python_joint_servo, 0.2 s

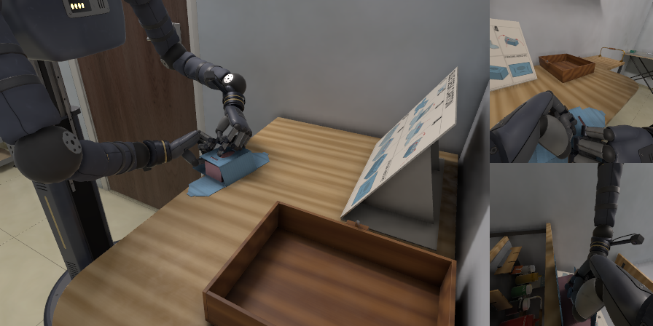R joints 34 13 -116 88 -72 -63 72, 350 122 26, 86 22 -47, 7 85 52, 0, tips 21 44 80, 18 47 124, 7 44 74, -10 40 66, -22 39 60. L joints -5 35 -23 106 79 -49 -13, 371 96 62, -27 -60 -75, -85 52 -11, 0, tips 22 -44 80, 17 -51 126, 6 -43 74, -10 -40 66, -22 -39 60. Torso joints 781. Base. Camera 698 -604 478, -30 81 -51, 94 34 0
right.servo_j([0.592, 0.223, -2.024, 1.532, -1.256, -1.097, 1.255])
right.gripper.move(0.000)
right.move_thumb(0.021, 0.044, 0.080)
right.move_index(0.018, 0.047, 0.124)
right.move_middle(0.007, 0.044, 0.074)
right.move_ring(-0.010, 0.040, 0.066)
right.move_little(-0.022, 0.039, 0.060)
left.servo_j([-0.086, 0.614, -0.398, 1.846, 1.376, -0.848, -0.226])
left.gripper.move(0.000)
left.move_thumb(0.022, -0.044, 0.080)
left.move_index(0.017, -0.051, 0.126)
left.move_middle(0.006, -0.043, 0.074)
left.move_ring(-0.010, -0.040, 0.066)
left.move_little(-0.022, -0.039, 0.060)
torso.move(0.781)
base.move(0.000, 0.000, 0.000)

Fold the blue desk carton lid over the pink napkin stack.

right.servo_j([0.600, 0.227, -2.020, 1.529, -1.255, -1.088, 1.264])
right.move_index(0.018, 0.048, 0.125)
right.move_little(-0.022, 0.039, 0.059)
left.servo_j([-0.067, 0.604, -0.405, 1.831, 1.370, -0.853, -0.221])
left.move_thumb(0.022, -0.045, 0.081)
left.move_index(0.016, -0.055, 0.126)
